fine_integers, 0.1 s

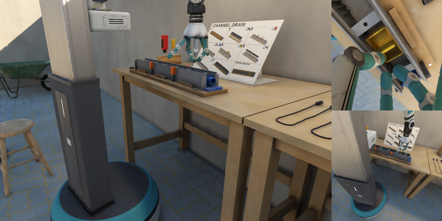R 317 -368 986, 0 0 -100, -17 -99 0, 19, tips 0 -18 146, 111 -36 131, 10 14 147, -11 14 147, -113 -37 129. Base. Camera -463 -1005 1100, 64 69 -34, 73 -69 -1
31703,-36803,98602,31259,-2705,1,1886,0,-1758,14633,11095,-3600,13098,1014,1417,14664,-1060,1366,14684,-11268,-3674,12931,0,0,0

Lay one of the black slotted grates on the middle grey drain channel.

33211,-35998,98423,31376,-655,-3,3583,0,-2758,14633,11311,-3672,12878,1614,2217,14664,-1560,2166,14684,-11318,-3625,12950,23,5,-1
